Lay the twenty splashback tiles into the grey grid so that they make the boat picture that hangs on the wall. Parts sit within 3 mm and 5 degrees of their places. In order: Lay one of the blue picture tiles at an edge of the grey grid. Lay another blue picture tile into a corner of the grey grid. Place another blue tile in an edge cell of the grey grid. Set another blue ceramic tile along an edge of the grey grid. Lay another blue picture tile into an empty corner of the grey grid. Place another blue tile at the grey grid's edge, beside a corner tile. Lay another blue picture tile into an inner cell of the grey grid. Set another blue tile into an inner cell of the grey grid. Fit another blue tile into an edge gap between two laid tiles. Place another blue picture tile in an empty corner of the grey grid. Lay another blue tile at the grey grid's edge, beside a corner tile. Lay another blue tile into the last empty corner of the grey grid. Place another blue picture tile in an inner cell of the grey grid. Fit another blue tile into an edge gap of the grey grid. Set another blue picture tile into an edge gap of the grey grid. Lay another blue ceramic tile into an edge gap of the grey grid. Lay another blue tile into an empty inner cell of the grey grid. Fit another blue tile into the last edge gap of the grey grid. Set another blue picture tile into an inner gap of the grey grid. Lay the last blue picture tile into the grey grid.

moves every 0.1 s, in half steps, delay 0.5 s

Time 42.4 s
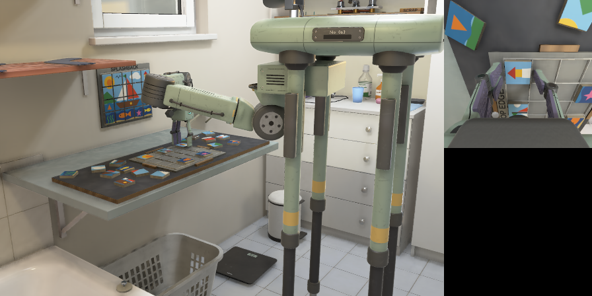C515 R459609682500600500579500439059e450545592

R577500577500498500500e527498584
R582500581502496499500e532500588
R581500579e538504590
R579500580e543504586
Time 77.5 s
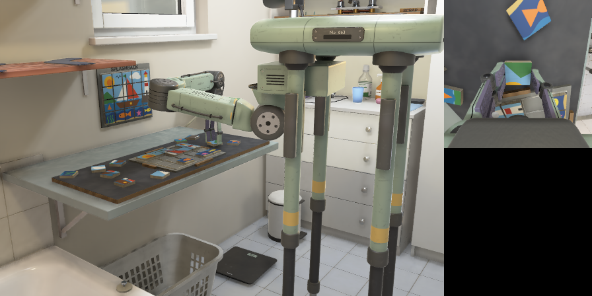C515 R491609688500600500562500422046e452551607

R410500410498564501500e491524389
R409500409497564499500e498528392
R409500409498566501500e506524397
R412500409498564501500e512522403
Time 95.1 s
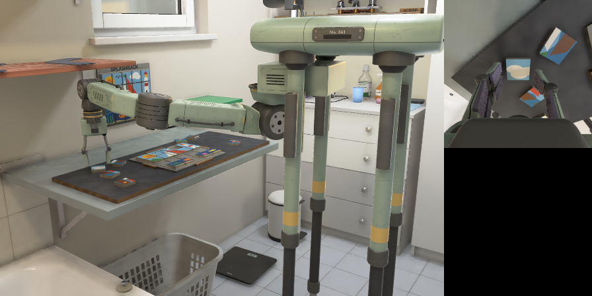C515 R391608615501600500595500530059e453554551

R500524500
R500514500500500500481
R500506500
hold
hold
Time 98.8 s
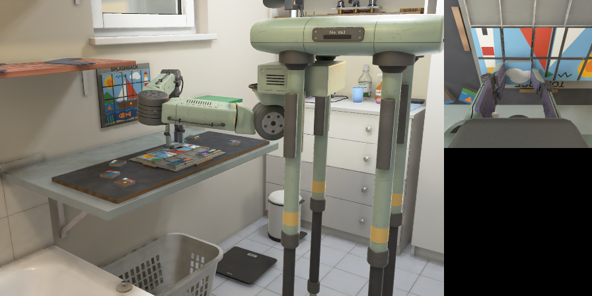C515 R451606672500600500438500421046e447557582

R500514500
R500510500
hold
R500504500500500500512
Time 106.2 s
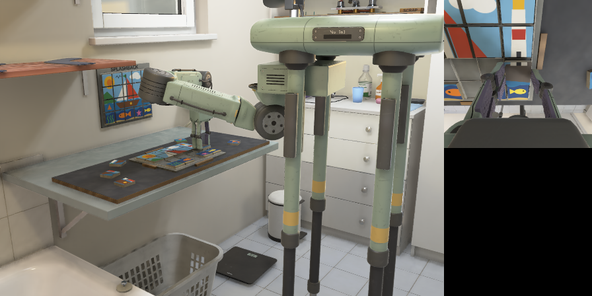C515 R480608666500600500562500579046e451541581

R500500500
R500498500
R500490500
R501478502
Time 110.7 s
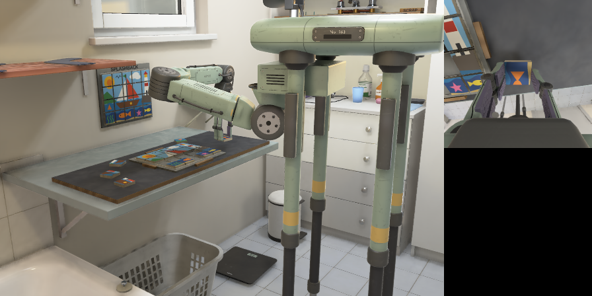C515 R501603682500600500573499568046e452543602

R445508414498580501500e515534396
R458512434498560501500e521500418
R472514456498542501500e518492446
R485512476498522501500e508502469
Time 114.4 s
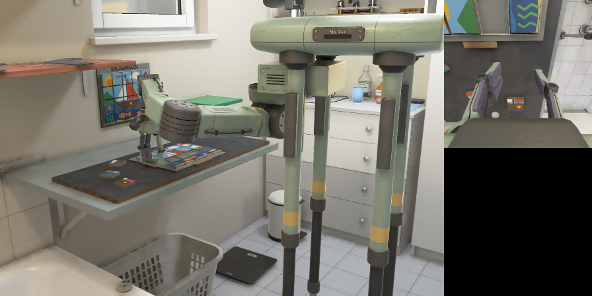C515 R440603598500600500578500438060e475555516

R490510492
hold
hold
hold
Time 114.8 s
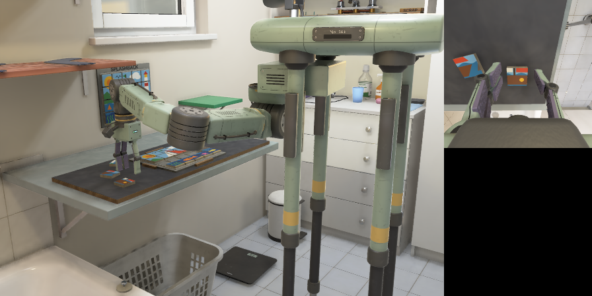C515 R424605581501600501578500438060e480558511

R501512502
R501524502
R501524502500502500500
R500516500500502500480
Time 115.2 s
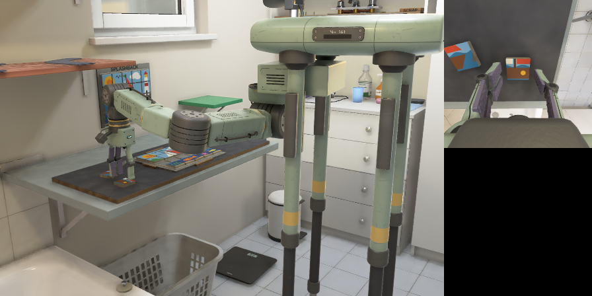C515 R421608578500600500578500438060e480560511

hold
hold
R500500500
hold
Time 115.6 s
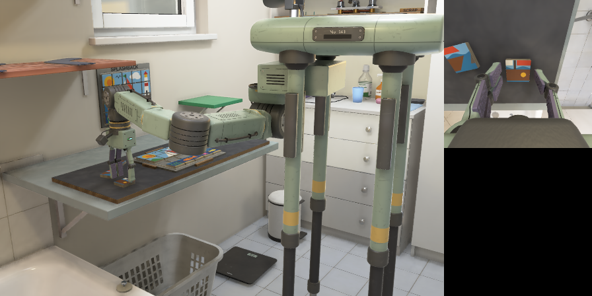C515 R422610578500600500578500438060e480561511

hold
hold
R500500500500500500492
R500498500
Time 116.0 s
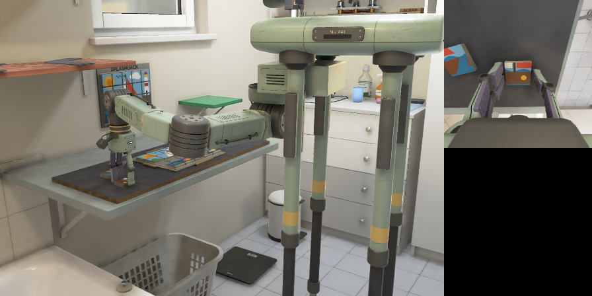C515 R422612578500600500578500437049e480562511

R500486500
R501474502498498501500
R509464514500490500500e498476504
R519462530500480500500e494468509
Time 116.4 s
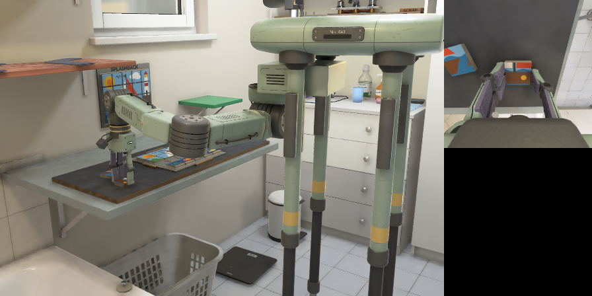C515 R422612578500600500578500437047e480562511

R534472554500464500500e485472517
R550482579500448500500e476476525
R561494596500436500500e468474535
R568498606502428499500e461470546
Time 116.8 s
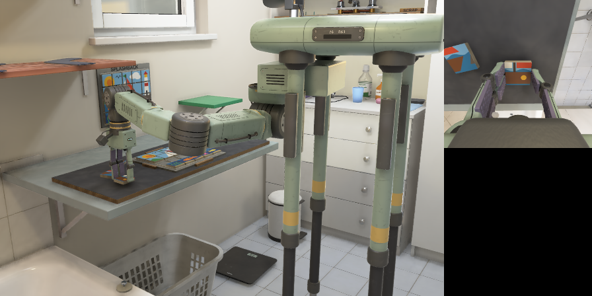C515 R422608579500600499579500438046e480561511

R571500611502422499500e455466557
R569500613502422499500e454464565
R572500613502424499500e453460575
R572500613502424499500e454460584
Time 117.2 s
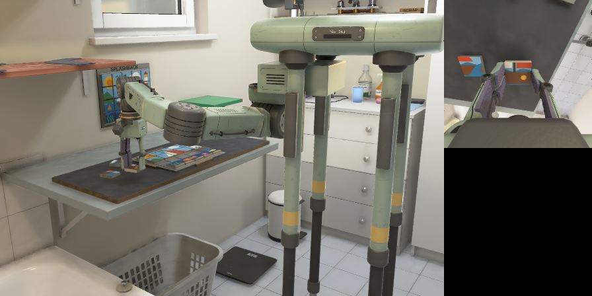C515 R428604589500600499591500458046e477556514

R572498613502422499500e456458592
R570500610502424499500e462458597
R559506593502436499500e467478590
R546512573502450499500e467514571
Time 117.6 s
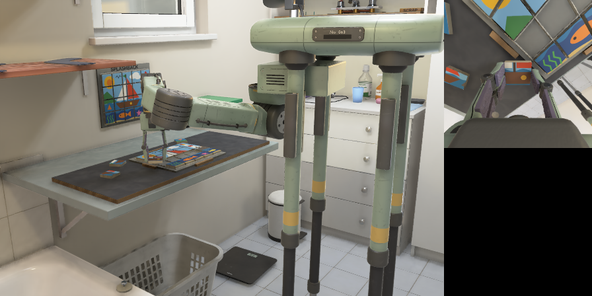C515 R444603614500600499599500516046e468548525

R529514550502464499500e474522549
R515512528502480499500e487514527
R506506510501492502500
hold
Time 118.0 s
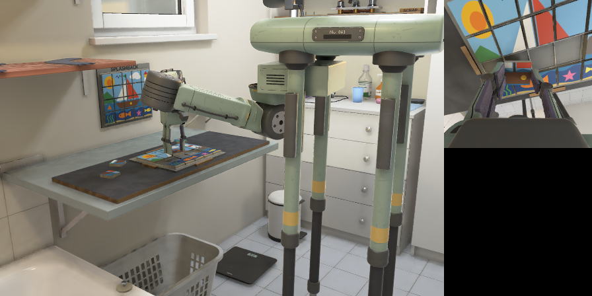C515 R457603634500600499581500559046e459539544

R500500500500500500500
hold
R499502498
R500508500
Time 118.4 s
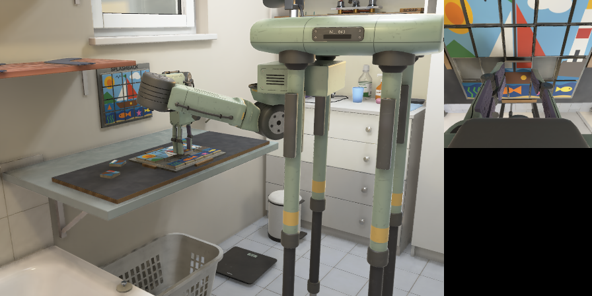C515 R463606645501600500563500578046e454541555

R498516501
R498518501
R498514501
R500508500
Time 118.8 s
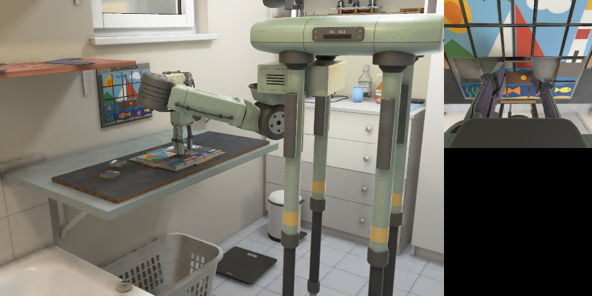C515 R464606646500600500562500579046e454541556

R500504500500500500512
hold
hold
hold
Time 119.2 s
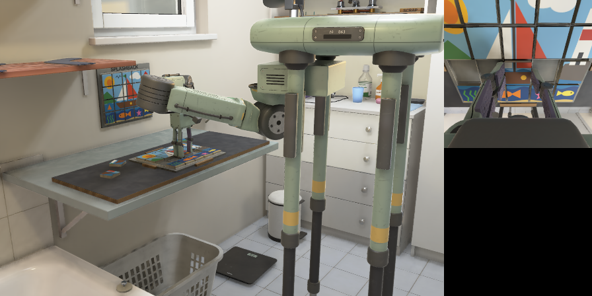C515 R464609646500600500562500579046e454543556

R500498500
R500488500
R501478502
R498470515500502500500
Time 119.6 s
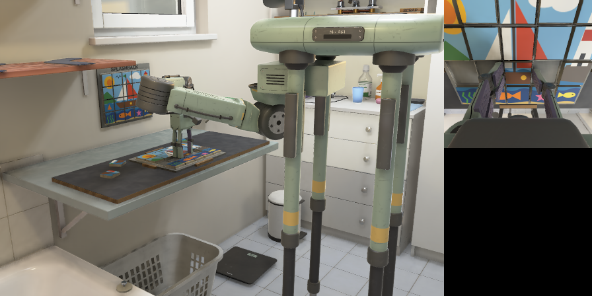C515 R463610646500600500562500579056e453543556

R495468534500508500500
R490480563500516500500
R487492588500522500500e483500589
R484500610500528500500e485504611
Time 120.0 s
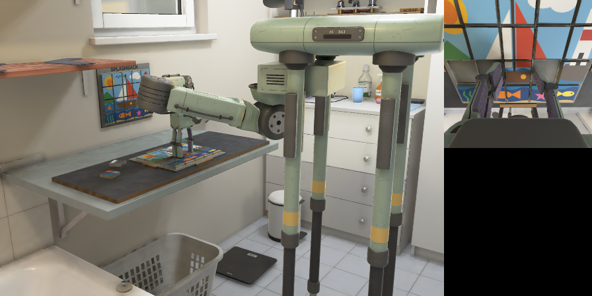C515 R464608646500600500562500579059e453543556

R483500619500530500500e491510620
R483502629501532502500e497516625
R482502628501532502500e506516622
R482500628501532502500e515520621
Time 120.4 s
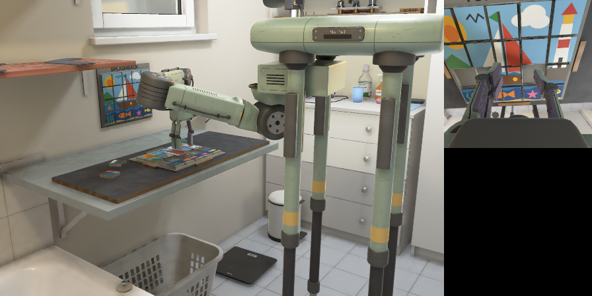C515 R462603655500600500568500574059e452541563

R483502627503532501500e524520620
R485510607503528501500e527518602
R487516584502522503500
R490520556502514503500
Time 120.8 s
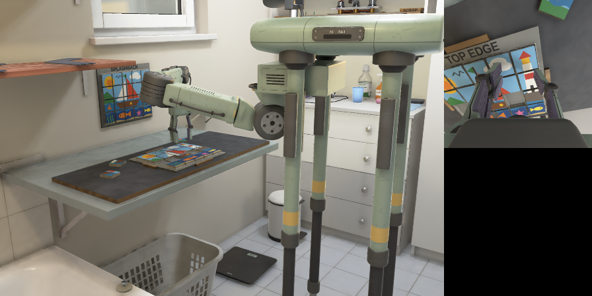C515 R459603676501600499580500560059e450543587

R496520531503508501500
R496512512
hold
R500500500501500502500
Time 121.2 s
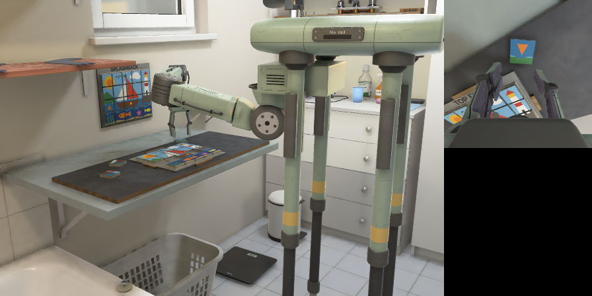C515 R455604703501600499592499539059e454547611

hold
R500502500
R500512500
R500522500
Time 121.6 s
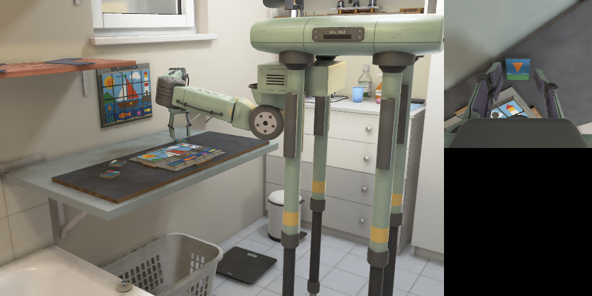C515 R454608709501600500594499534059e457550619

R499522498
R497516499499500503481
hold
R501502502500500500500
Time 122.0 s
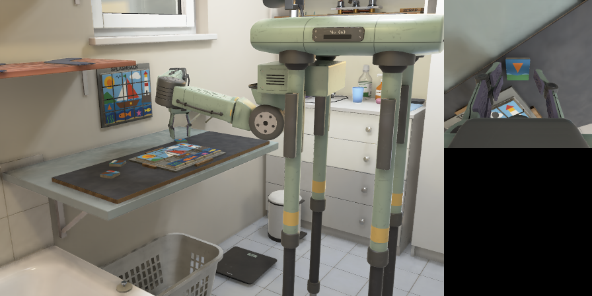C515 R454608709500600500594500534059e456550619

hold
hold
hold
hold
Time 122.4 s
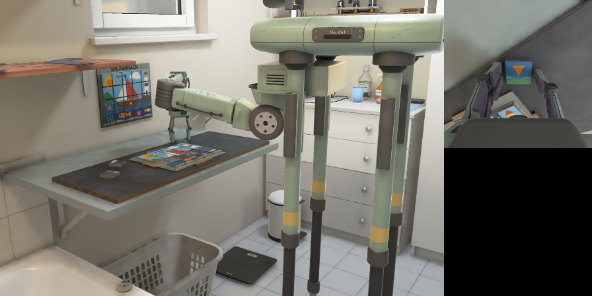C515 R454612709500600500594500534059e456552619

R500500500500500500492
R500498500
R500488500
R501474497500502500500
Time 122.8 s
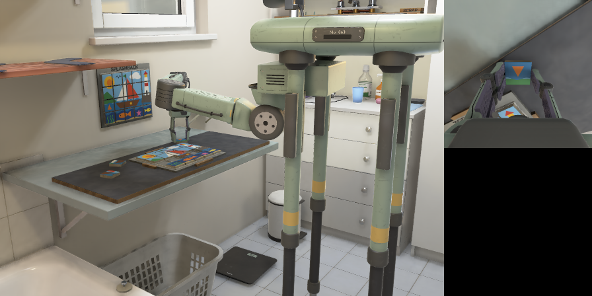C515 R454612709500600500594500534047e456552619

R499464487500510500500e499478487
R496462472500524500500e493476474
R494472449500544500500e482484450
R494482428499564498500e475494431
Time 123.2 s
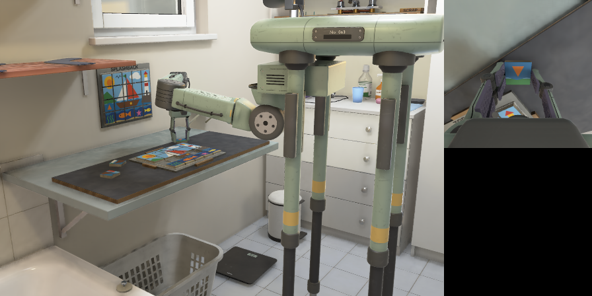C515 R454612709500600500594501534046e456552619

R493494410499578498500e471502409
R492498401499588498500e473506406
R492500394497594499500e477512396
R492500394497594499500e483512399
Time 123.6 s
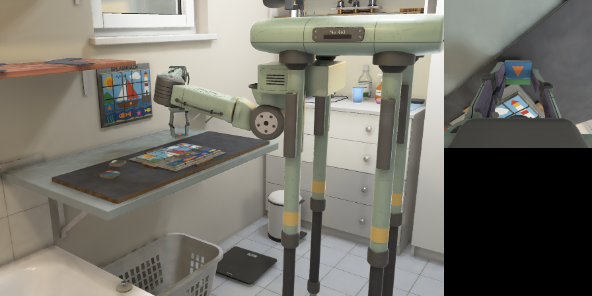C515 R454606706499600500596501527046e456549616

R492500398497590499500e490514402
R491500397499592498500e496516403
R491502397499592498500e501520400
R490500395499594498500e506522401
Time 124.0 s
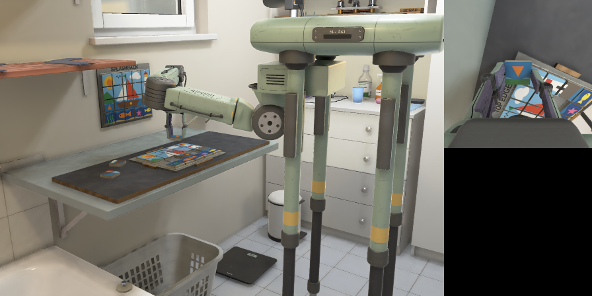C515 R452603686499600501594501466046e450548599

R491500397497592499500e512524403
R491500397498592501500e518526401
R492500398498590501500e524522404
R492502398499590498500e535498402
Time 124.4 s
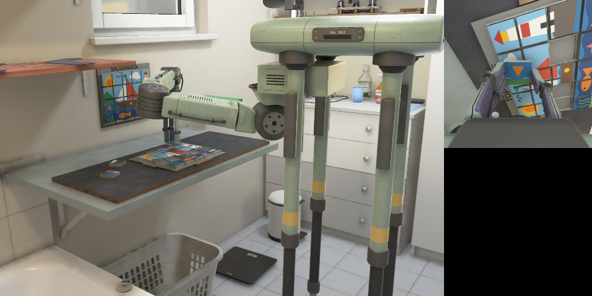C515 R451603665500600501554501416046e448551578

R492508413499578498500e536492418
R494512431497562499500
R497514457497540499500
R497512476500524500500
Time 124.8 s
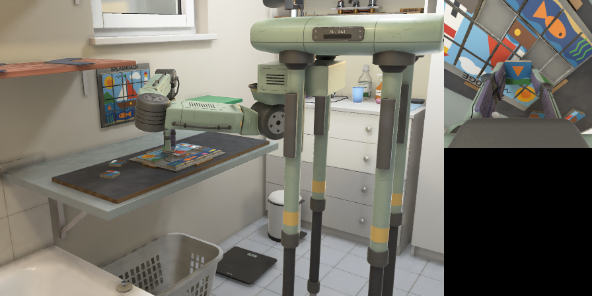C515 R449603644499600501492501400046e450556557

R498506489500510500500
R501502497
hold
hold
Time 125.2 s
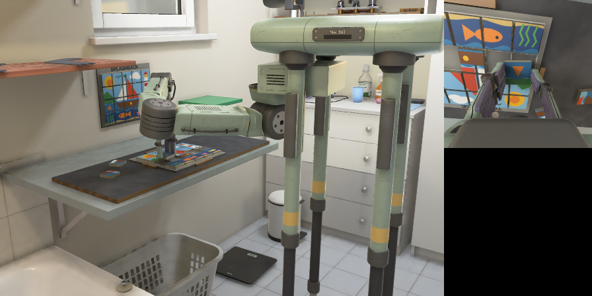C515 R448605627500600500444500417046e457557539

R500508500
R500516500
R500518500
R500514500
